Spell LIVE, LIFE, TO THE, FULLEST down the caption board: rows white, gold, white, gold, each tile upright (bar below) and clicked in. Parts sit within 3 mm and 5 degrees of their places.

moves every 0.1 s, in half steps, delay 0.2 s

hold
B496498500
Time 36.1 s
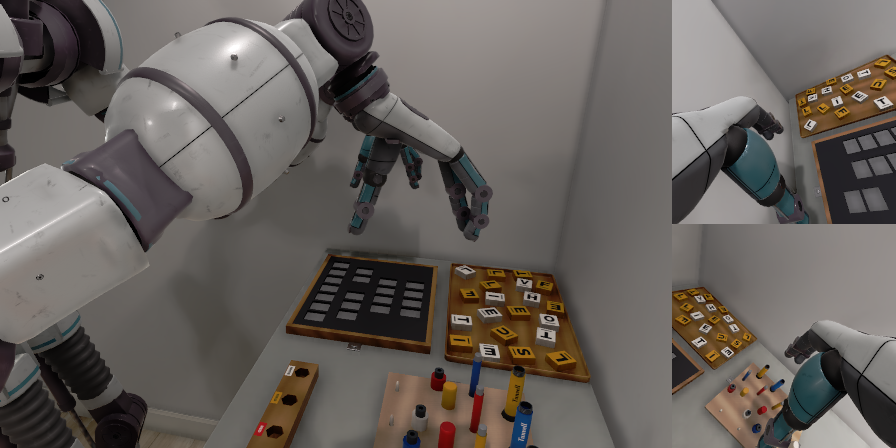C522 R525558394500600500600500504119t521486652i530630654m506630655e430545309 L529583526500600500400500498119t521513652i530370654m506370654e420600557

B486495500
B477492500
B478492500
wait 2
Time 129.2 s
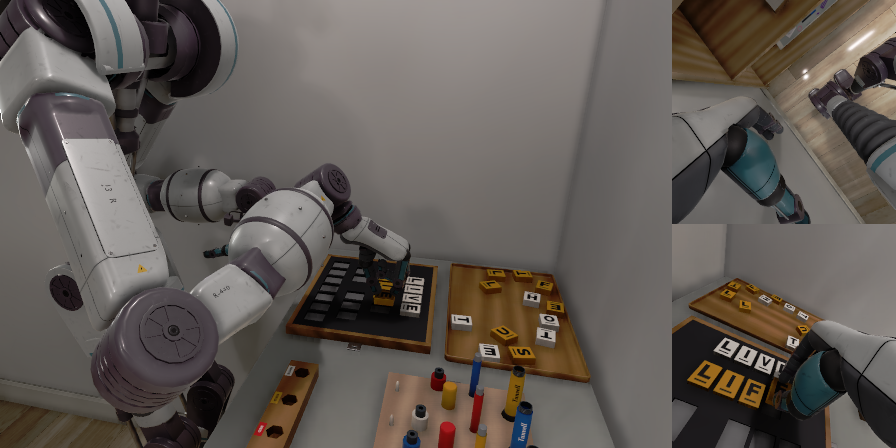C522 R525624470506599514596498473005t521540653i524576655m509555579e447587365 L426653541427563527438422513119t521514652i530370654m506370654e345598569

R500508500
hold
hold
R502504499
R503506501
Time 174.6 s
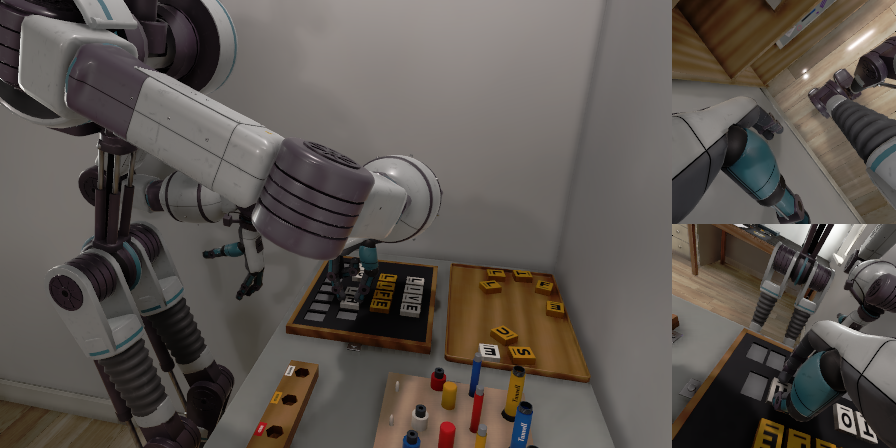C522 R508629474496599486404500529006t521539653i525575654m509555580e493546382 L426653541427563527438422513119t521514652i530370654m506370654e345598569

R500498500
hold
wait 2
R500500500m500501499
R500502500t502512497i501489497m500500502
Rt501503499i499498499m500499508
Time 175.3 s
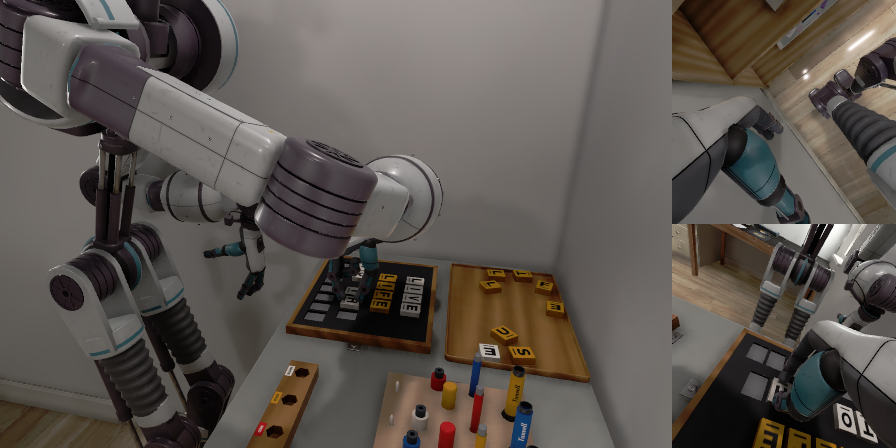C522 R508629474496599486404500529006t521539653i525576655m509555579e493545382 L427653541427563527438422513119t521514652i530370654m506370654e345598569

R500500500t501499500i499502500m500499509
R500492500t500495500i498505500m499500508
R502484499t501495500i499506500m500500503
R513480490502508499500i499503500m500500503
R529482480502520499500t500499500i500501500m500500503
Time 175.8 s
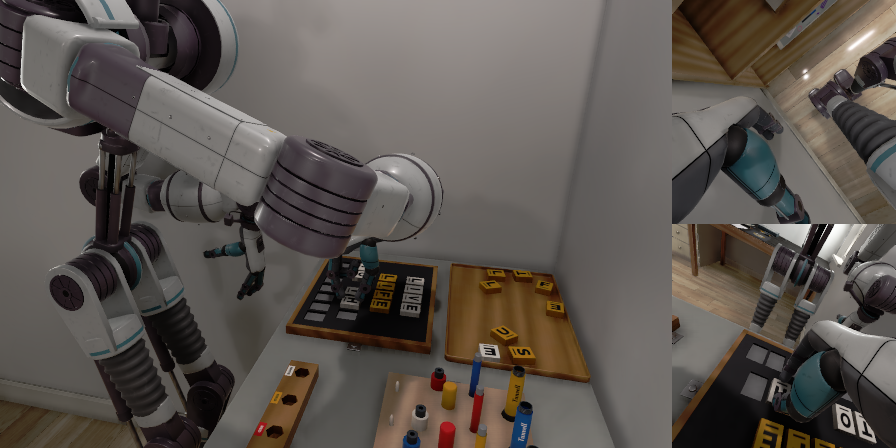C522 R508628474496599486404500529010t521537653i523579655m509555589e493545381 L427653541427563527438422513119t521514652i530370654m506370654e345598569

R552488463501536497500e480488460
R572492448503548497500e474488450
R593494436505560496500m500500501e465492443
R603500428503566497500e461498444
R608498424502570495500e463498450
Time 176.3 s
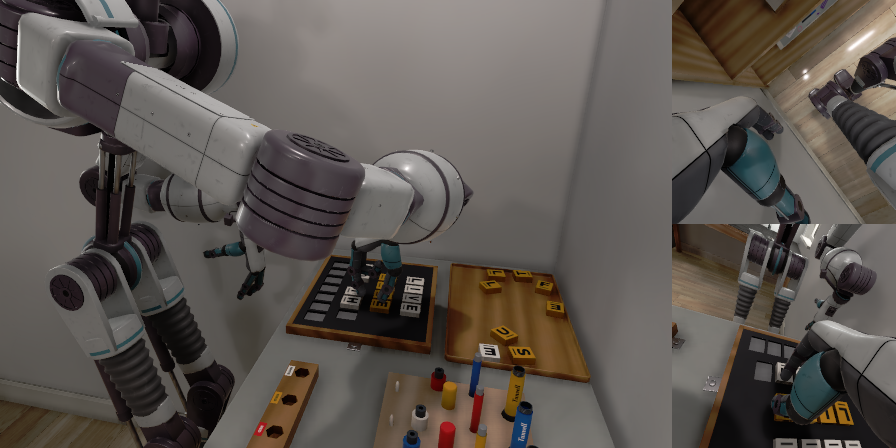C522 R521624465494599489417501556013t521534653i523582655m509555592e490542373 L426653541427563527438422513119t521514652i530370654m506370654e345598569

R608502426503572497500e466500457
R608502426503572497500e472498466
R607502426501570497500e477498473
R600502431501566497500e483500479
R588504440502558499500e488502485
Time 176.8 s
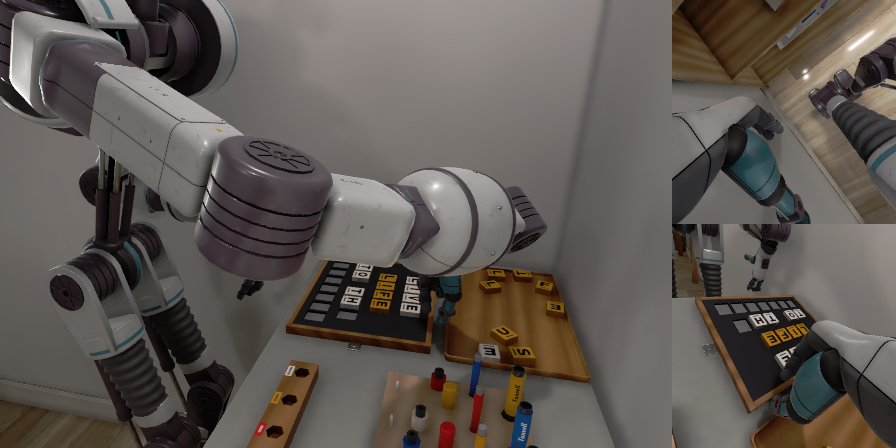C522 R550624446491599496468501595013t521534653i523582655m509555593e481541362 L427653541427563527438422513119t521514652i530370654m506370654e345598569

R571506451500548500500e493502492
R556510461499536498500e497502497
R536516477499524498500
R519520488499514498500
hold
